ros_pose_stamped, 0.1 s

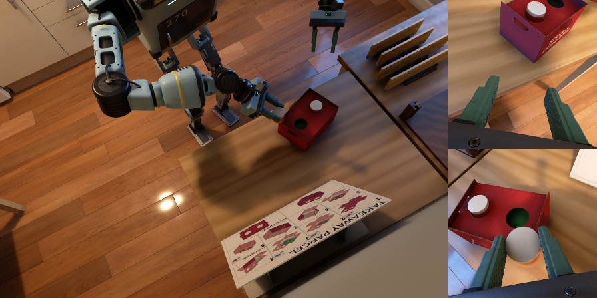R 613 -15 152, 61 47 -64, 62 -79 0, 38. L 522 272 136, 53 -56 -64, -73 -69 0, 54. Base. Camera 963 -375 1038, -37 16 -91, 61 79 -11
right_pose: {position: {x: 0.6129, y: -0.0153, z: 0.1517}, orientation: {x: -0.856, y: -0.294, z: -0.402, w: 0.139}}
right_gripper: {position: 0.0376}
left_pose: {position: {x: 0.5215, y: 0.2717, z: 0.1364}, orientation: {x: 0.832, y: -0.359, z: 0.390, w: 0.166}}
left_gripper: {position: 0.0538}
base: {forward: 0.0000, left: 0.0000, turn_left: 0.000}

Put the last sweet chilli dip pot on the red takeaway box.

right_pose: {position: {x: 0.6163, y: -0.0120, z: 0.1519}, orientation: {x: -0.855, y: -0.295, z: -0.403, w: 0.139}}
right_gripper: {position: 0.0316}
left_pose: {position: {x: 0.5213, y: 0.2717, z: 0.1368}, orientation: {x: 0.832, y: -0.359, z: 0.390, w: 0.166}}
